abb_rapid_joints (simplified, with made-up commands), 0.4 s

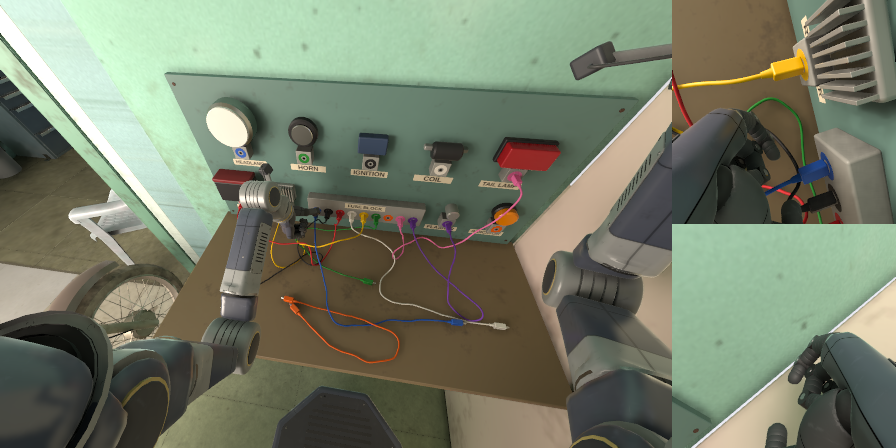R joints 27 73 -15 107 -10 -92 -2, 544 -386 566, 58 -58 -57, 63 -13 77, 25, tips 17 20 106, 16 75 107, 6 44 74, -10 40 66, -21 39 59. L joints 8 28 -8 89 17 -93 115, 581 150 106, 49 -71 -50, -1 -58 82, 25, tips 17 -19 107, 16 -75 108, 7 -44 74, -10 -40 66, -22 -39 60. Torso joints 637. Base. Camera 111 11 655, 64 10 -76, 15 -99 0
T_ROB_R: MoveAbsJ [26.6,73.3,-15.4,107.1,-10.3,-92.0,-2.2], v10, fine, tool0;
T_ROB_R: g_MoveTo 24.7;
T_ROB_R: Set_thumb [16.7,19.6,106.1];
T_ROB_R: Set_index [16.4,74.9,107.3];
T_ROB_R: Set_middle [5.9,43.8,74.1];
T_ROB_R: Set_ring [-9.7,39.9,65.9];
T_ROB_R: Set_little [-21.0,39.2,59.3];
T_ROB_L: MoveAbsJ [8.1,28.5,-7.7,89.0,16.7,-92.7,115.4], v10, fine, tool0;
T_ROB_L: g_MoveTo 25.0;
T_ROB_L: Set_thumb [16.5,-19.0,106.7];
T_ROB_L: Set_index [16.4,-74.6,107.5];
T_ROB_L: Set_middle [6.6,-43.5,74.5];
T_ROB_L: Set_ring [-9.8,-40.4,66.0];
T_ROB_L: Set_little [-21.7,-38.8,59.8];
Set_torso [637.2];
Set_base [0.0,0.0,0.0];

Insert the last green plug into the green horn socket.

T_ROB_R: g_MoveTo 25.1;
T_ROB_R: Set_thumb [16.9,18.7,106.0];
T_ROB_R: Set_index [16.3,75.4,107.3];
T_ROB_R: Set_middle [5.9,43.9,74.7];
T_ROB_R: Set_ring [-9.9,39.9,65.2];
T_ROB_R: Set_little [-21.4,39.2,58.6];
T_ROB_L: MoveAbsJ [9.2,27.5,-10.5,104.5,15.1,-105.7,108.5], v200, fine, tool0;
T_ROB_L: g_MoveTo 25.4;
T_ROB_L: Set_thumb [16.6,-18.9,106.8];
T_ROB_L: Set_index [16.3,-74.4,107.5];
T_ROB_L: Set_middle [6.6,-43.5,74.6];
T_ROB_L: Set_ring [-9.8,-40.4,65.7];
T_ROB_L: Set_little [-21.6,-38.7,59.8];
Set_base [0.1,0.0,0.0];
